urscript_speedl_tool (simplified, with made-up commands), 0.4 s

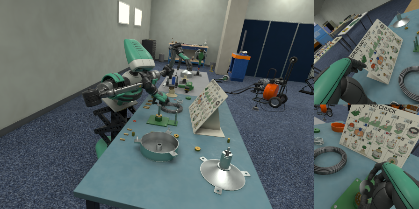R 61 474 1188, -2 92 40, 100 -1 6, 24, tips 17 20 107, 17 73 108, 6 45 63, -11 43 56, -22 42 51. L 246 287 1568, 3 98 -17, -68 14 72, 96, tips 15 12 123, 21 -106 124, 4 -106 125, -13 -107 122, -28 -104 102. Base. Camera 598, 3 37 93, 100 -8 0

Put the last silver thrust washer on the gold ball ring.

right: speedl(in_tool([-0.002, -0.001, 0.002, -0.01, -0.01, 0.00]), a=5)
right: rq_move(231)
right: set_thumb([0.000, -0.013, 0.003])
right: set_index([-0.003, 0.012, 0.005])
right: set_middle([0.000, -0.003, 0.003])
right: set_ring([0.000, -0.001, 0.003])
right: set_little([0.001, 0.001, -0.002])
left: speedl(in_tool([0.000, 0.000, 0.000, 0.00, 0.00, 0.00]), a=5)
left: rq_move(0)
left: set_thumb([0.000, 0.000, 0.000])
left: set_index([0.000, 0.000, 0.000])
left: set_middle([0.000, 0.000, 0.000])
left: set_ring([0.000, 0.000, 0.000])
left: set_little([0.000, 0.000, 0.000])
set_base([0.000, 0.000, 0.000])
